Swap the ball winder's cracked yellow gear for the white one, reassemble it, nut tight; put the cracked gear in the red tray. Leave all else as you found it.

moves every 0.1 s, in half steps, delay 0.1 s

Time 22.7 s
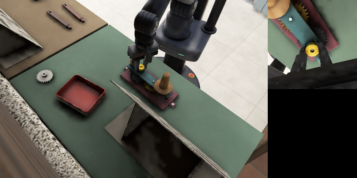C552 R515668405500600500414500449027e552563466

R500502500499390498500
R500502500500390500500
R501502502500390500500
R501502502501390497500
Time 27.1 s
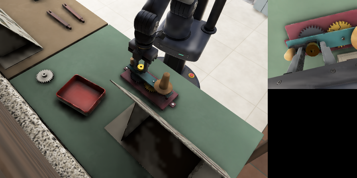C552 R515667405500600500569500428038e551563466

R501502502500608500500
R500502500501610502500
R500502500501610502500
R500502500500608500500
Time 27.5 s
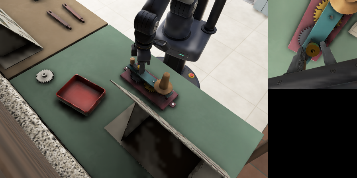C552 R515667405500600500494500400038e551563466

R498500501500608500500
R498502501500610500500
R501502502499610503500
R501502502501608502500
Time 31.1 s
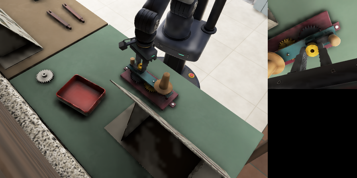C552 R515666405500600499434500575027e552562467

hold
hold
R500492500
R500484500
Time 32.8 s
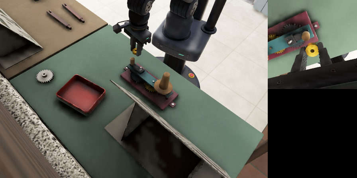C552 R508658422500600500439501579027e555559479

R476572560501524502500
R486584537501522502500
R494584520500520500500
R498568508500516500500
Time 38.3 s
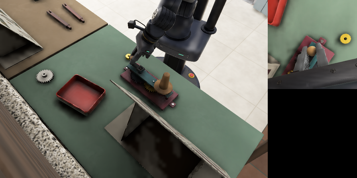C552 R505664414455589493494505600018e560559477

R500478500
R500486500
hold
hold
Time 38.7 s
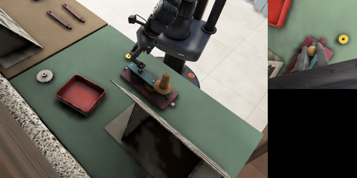C552 R505659414455589493493505600018e561558480

hold
R482500509
R463500521500498500500
R442512532
R427526542500498500500
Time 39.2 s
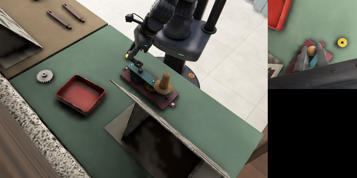C552 R501659415455589492493505600018e561558480

R418538547501498502500
R418544547
R430554539501498502500
R445560530
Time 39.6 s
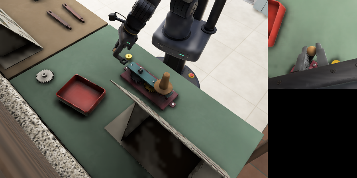C552 R484666425455589492492505600018e553559478

R467556519499498503500
R485546507
R498534501
R501526502
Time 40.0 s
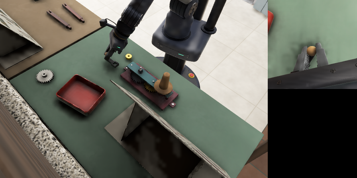C552 R476677429454588491490505599018e544563473

hold
R500506500
hold
hold
R500502500500500500515
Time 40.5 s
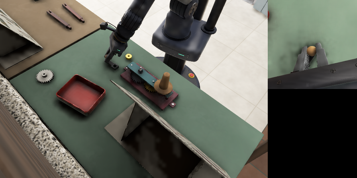C552 R476681429454588491490505599018e543564471

hold
hold
hold
R500498500
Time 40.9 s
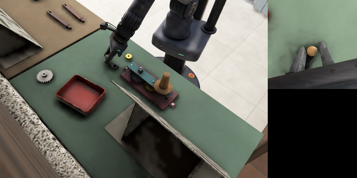C552 R476681429454588491490505599033e543564471

R500480500
R503460498500498500519
R521446484500492500500
R541444467500484500500
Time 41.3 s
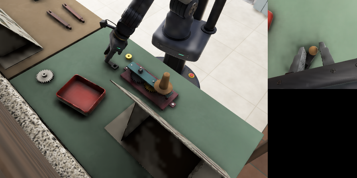C552 R477676429454588491490505599033e545562473

R562448451501476502500
R574454441501472502500
R581456437501472502500
R581458434501470502500
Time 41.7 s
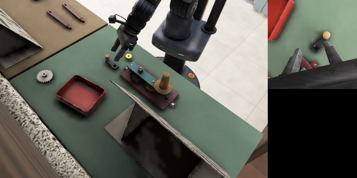C552 R489664419455588484474504596052e556559479

R581460434499470503500
R580460435498472501500
R581458434500472500500
R581460434501470502500
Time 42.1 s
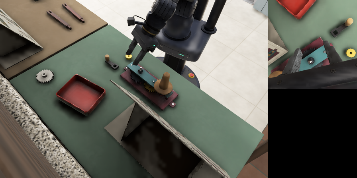C552 R507655405457587475454503589052e563557483

R583460433501470502500
R582462436500472500500
R577470439500474500500
R571482443498476501500
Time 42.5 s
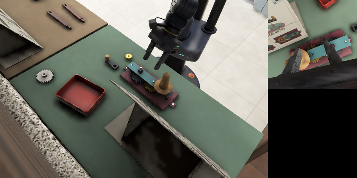C552 R525645391462587467436501577052e566557484

R550500459498482501500
R530512476500486500500
R512512490
hold
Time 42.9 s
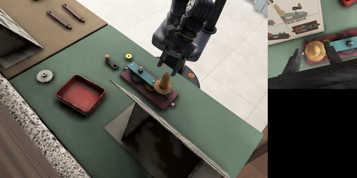C552 R536644382466586462426500567052e567557480

R500504500
hold
hold
hold
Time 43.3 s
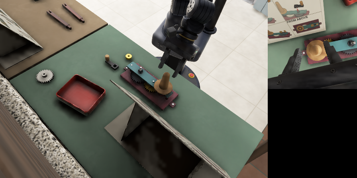C552 R537645382467586462425501566052e567557480

R500518500
R500534500
R501546502
R500550500
R500550500
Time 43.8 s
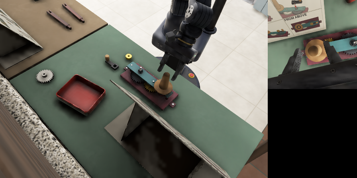C552 R537650382467586462425501566052e567558477

R500544500
R501534502
R501526502
R498514501
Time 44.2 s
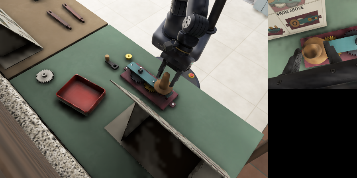C552 R537660382467586462425501566052e566559472

R498506501
hold
R501502502500500500460
R500502500500500500460
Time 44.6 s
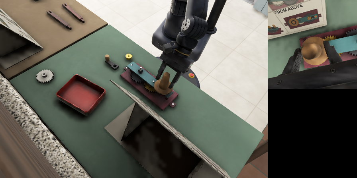C552 R537661382467586462425501566052e566560471

R500500500500500500460
R500500500500500500461
hold
hold
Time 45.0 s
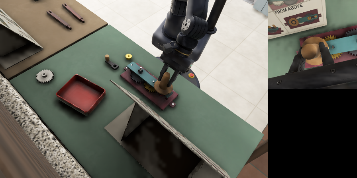C552 R537661382467586462425501566032e566560471

hold
R498492501
R498484501
R501478502
R500480500
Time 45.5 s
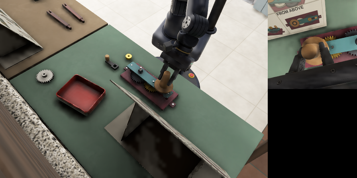C552 R537659382467586462425501566032e566559472

R500486500
hold
hold
hold
R514498489500496500500
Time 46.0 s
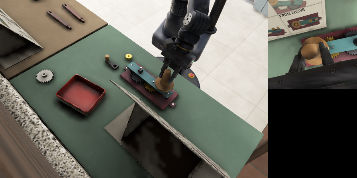C552 R537656382467586462425501566032e566559474

R531496474500492500500
R547506458500488500500
R563518446499486498500
R570530439499484498500
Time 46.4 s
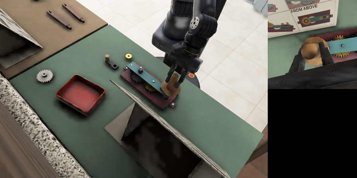C552 R545657375469586460421500561032e567560471

R572538438499482498500
R561548447499484498500
R548556460497486499500
R528552477497488499500
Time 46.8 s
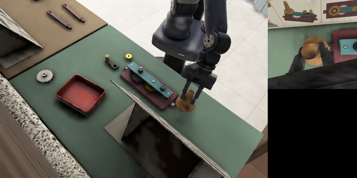C552 R559665362475586456414501552032e571564458

R512544493500492500500
R502532499
R500522500
R498512501
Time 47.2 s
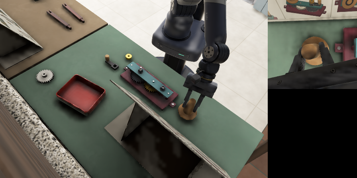C552 R562674360477586455412501548032e572568451

hold
hold
R499504503500500500518
hold
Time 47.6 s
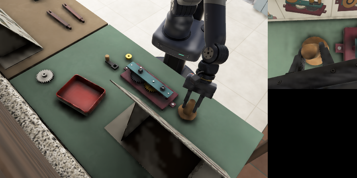C552 R562674360477586455412501547034e572568451

R500502500
hold
R500490500
R500468500
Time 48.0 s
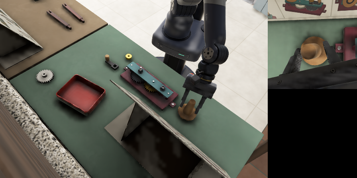C552 R562675360477586455412501547050e572568450

R498446501
R498434501
R498440504501508497500
R494456506500520493500
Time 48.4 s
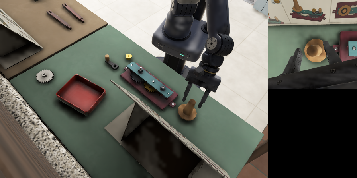C552 R562663360477586455412502548050e572565456

R487472513502530489505
R477480519502534489500
R473488524502536489500
R470494528501536487500
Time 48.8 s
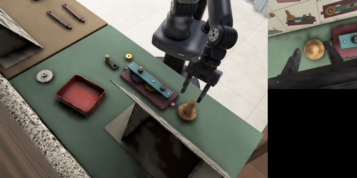C552 R558656364474589461425507566055e571564460

R469500529501538487500
R470502528502538489500
R470504528502536489500
R470506528501536487500
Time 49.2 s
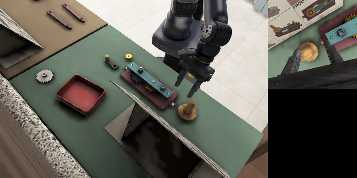C552 R552656370473592470448512585055e569563462

R470508528501536487500
R470508528504536488500
R472508530504536488500
R472510530502536489500
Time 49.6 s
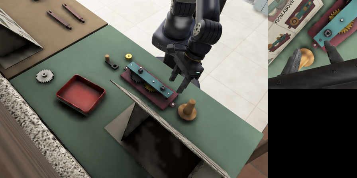C552 R545657376475595479474514596055e567562463

R470510528501536487500
R472510527501536487500
R472512527502538489500
R473512529502536489500
